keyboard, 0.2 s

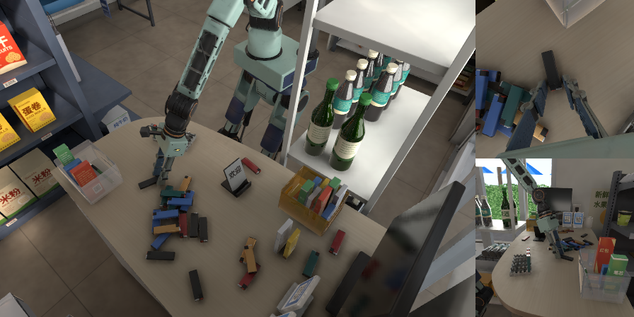R -256 841 619, -37 91 -20, -47 0 88, 33. Base. Camera 866, 0 77 63, 100 0 0

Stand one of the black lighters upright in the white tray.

> x20
